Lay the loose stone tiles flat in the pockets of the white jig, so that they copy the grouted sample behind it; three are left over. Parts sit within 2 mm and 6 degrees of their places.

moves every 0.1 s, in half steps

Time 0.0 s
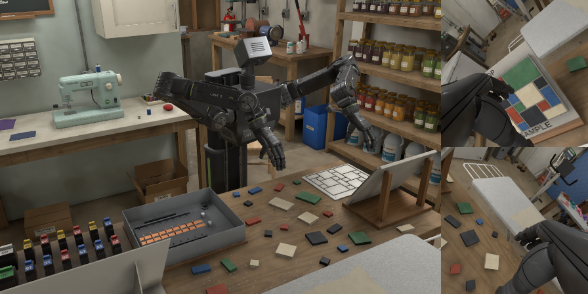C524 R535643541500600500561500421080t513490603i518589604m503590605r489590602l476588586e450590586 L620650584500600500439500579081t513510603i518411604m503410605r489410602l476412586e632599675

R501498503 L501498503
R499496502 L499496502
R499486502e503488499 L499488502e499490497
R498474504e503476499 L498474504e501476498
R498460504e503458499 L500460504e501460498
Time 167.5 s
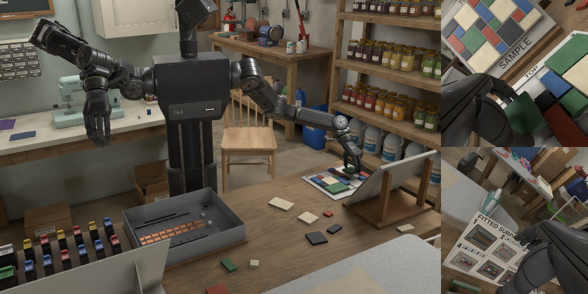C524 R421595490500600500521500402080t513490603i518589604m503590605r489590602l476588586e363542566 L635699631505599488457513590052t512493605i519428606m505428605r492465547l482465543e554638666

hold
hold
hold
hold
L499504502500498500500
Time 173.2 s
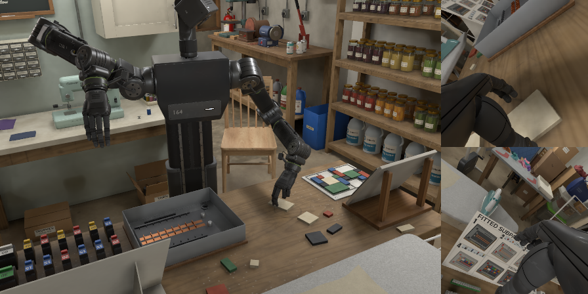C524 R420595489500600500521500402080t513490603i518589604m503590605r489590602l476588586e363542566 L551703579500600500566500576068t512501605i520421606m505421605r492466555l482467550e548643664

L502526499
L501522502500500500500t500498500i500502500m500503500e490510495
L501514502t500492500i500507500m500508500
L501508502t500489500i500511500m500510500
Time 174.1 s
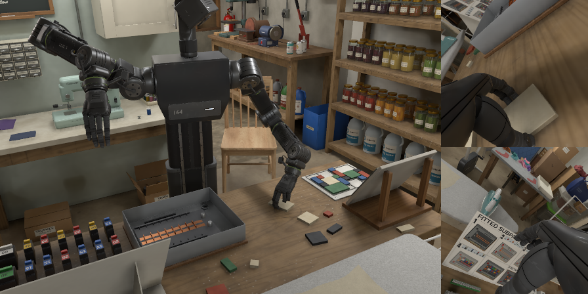C524 R420595489500600500521500402080t513490603i518589604m503590605r489590602l476588586e363542566 L551707579500600500565500576053t513493605i520428606m505428605r492466553l483467548e547645663

Lr500500498l500500498
L498498501r500500498l500500498
L501490502r500500498
L504478505500498500500r500500498l500499498
L520468517498492501500
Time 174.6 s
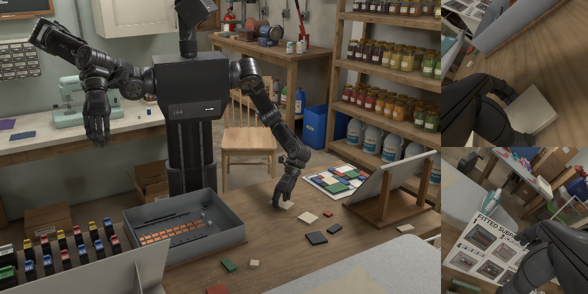C524 R420595489500600500521500402080t513490603i518589604m503590605r489590602l476588586e363542566 L551706579500600500565500576052t513493605i520428606m505428605r492466550l482467545e547644663

L539464535499484502500r500500498l500499498
L564464556497472503500
L586468573497464503500
L602474585496458501500m500507499r500499499l500499499
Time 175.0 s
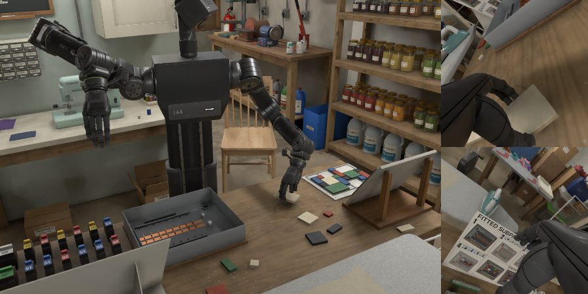C524 R420595489500600500521500402080t513490603i518589604m503590605r489590602l476588586e363542566 L559700586499600499556502583052t513493605i520428606m505428605r492466548l482466543e546639669

L608480592496456501500e467468545
L611484595496454501500
L613486595496454501500
L613488595496454499500r499499499e468496513
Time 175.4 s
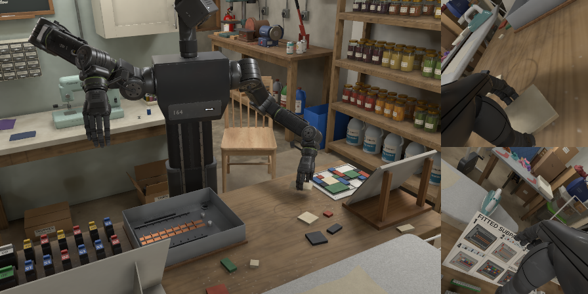C524 R420595489500600500521500402080t513490603i518589604m503590605r489590602l476588586e363542566 L576698600498600496534504594052t513493605i520428606m506428605r492466548l482465543e541635676

L613492595496454499500e469510501
L611494595496454499500e480514495
L611496595496454501500
L611498595496454499500
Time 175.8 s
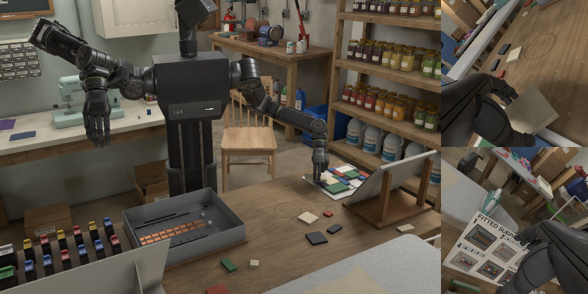C524 R420595489500600500521500402080t513490603i518589604m503590605r489590602l476588586e363542566 L593696614499600493510507599052t513493605i520428606m506428605r491465547l482465542e538636676

L611498595496454499500
L611500595496454499500
L610502593496454499500
L610504593496454499500
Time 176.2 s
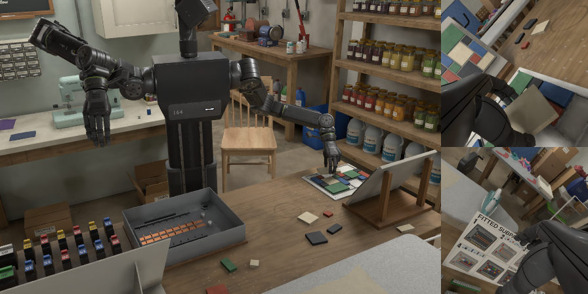C524 R420595490500600500521500402080t513490603i518589604m503590605r489590602l476588586e363542566 L611696629501599490486510598052t513493605i520428606m506428605r491465547l482465542e542636674

L608508592497454497500
L598510582497458497500
L583512570499464496500
L560514549499474498500
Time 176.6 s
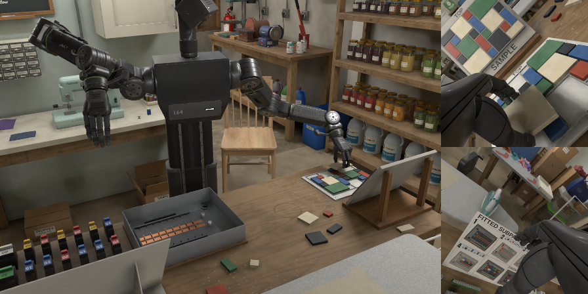C524 R421595490500600500521500402080t513490603i518589604m503590605r489590602l476588586e363542566 L627698642504599488464513592052t513493605i520428606m506428605r491465547l482465542e549636671

L539514535499482498500
hold
L509506508502494499500
L503502503502498499500
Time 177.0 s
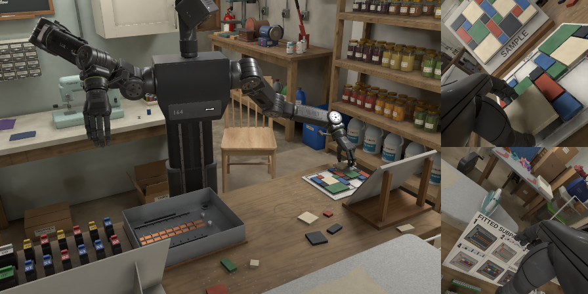C524 R421595490500600500521500402080t513490603i518589604m503590605r489590602l476588586e363542566 L632700646505599488457513589052t513493605i520428606m506428605r491465547l482465542e552637669

hold
hold
hold
L498506501
L499512502500502500500
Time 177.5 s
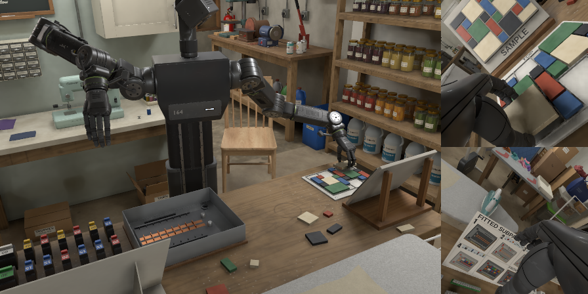C524 R421595490500600500521500402080t513490603i518589604m503590605r489590602l476588586e363542566 L632700647505599488457513589052t513493605i520428606m506428605r491465547l482465542e553637668

L499516502
L501516502
L501512502
L500508500t500490500i499504500m500505500r500499500
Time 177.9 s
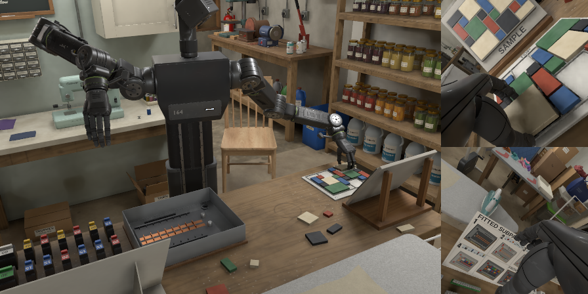C524 R421595490500600500521500402080t513490603i518589604m503590605r489590602l476588586e363542566 L632703647505599488458513590052t513493605i520428606m506428605r491465547l482465542e554637667

L498504501t500497500i500501500m500502500
Lt500501500i500499500m500499500r500501500
Lt500501500i500499500r500501500
Lt500501500i500498500m500498500
